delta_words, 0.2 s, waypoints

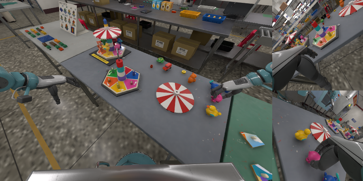R 478 434 290, 0 100 0, -98 0 18, 30, tips 15 25 124, 21 69 125, 4 70 125. L -342 373 269, 0 100 0, -47 0 -88, 96, tips 15 12 123, 21 -106 124, 4 -106 125. Base. Camera 484, 0 79 61, 100 0 0

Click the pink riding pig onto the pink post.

R left 8 up 11 away 4 tipaway 0 close 19t502527491i499481495m500489497 L right 0 tipaway 0 B500500500
